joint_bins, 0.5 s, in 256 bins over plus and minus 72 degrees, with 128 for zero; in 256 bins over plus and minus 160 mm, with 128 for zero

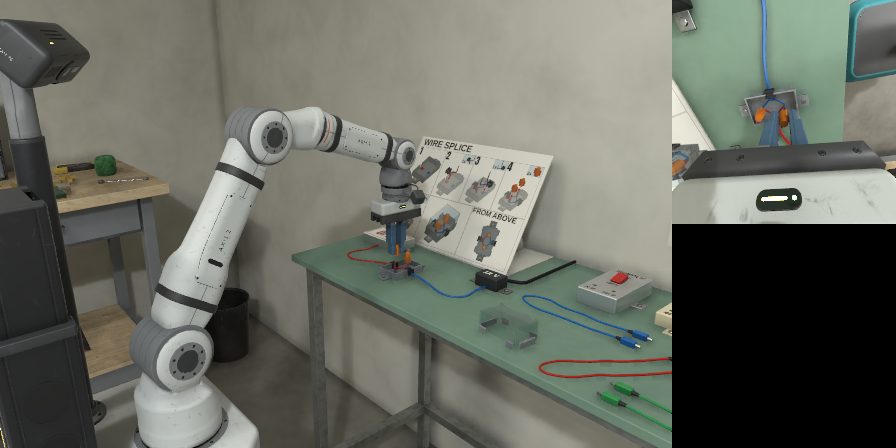R joints -5 26 83 0 70 -80, 631 49 69, 0 0 -100, -100 10 0, 14. Torso joints 288. Base. Camera -229 -873 534, 57 76 -31, 80 -61 -3

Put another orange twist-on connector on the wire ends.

128 129 129 128 126 125 25 128 128 128 128
